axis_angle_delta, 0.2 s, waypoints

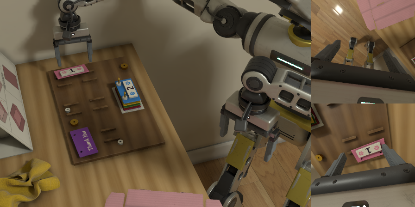R 286 -663 83, 9 13 -99, 81 -59 0, 92. L 401 49 268, 0 0 -100, 0 -100 0, 110. Base. Camera 1176 400 1159, -57 -46 -68, -63 77 1

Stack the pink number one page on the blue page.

right position: 0.0 -2.1 -1.0; rotation: -0.08 -0.17 0.98 8.5
left position: 0.0 0.0 0.0
base: 0.0 0.0 0.0
